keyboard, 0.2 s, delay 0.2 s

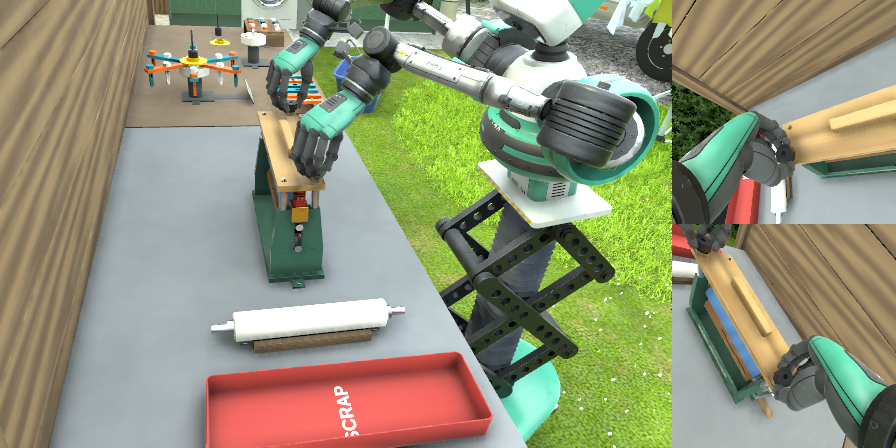R -61 426 1116, -1 100 0, -74 -1 -67, 24, tips 14 29 124, 21 68 126, 4 68 125, -12 61 122, -27 62 109. L 2 425 827, 0 100 1, 86 -1 52, 24, tips 13 -29 124, 21 -67 125, 4 -68 125, -12 -62 122, -28 -65 110. Base. Camera 664, 5 55 83, 100 -8 0

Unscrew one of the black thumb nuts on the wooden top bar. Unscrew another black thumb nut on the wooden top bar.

R> a1 f1 w3 q25 x15 thumb 1 -1 1 middle -1 -1 0 L> a1 f1 s1 q25 x15
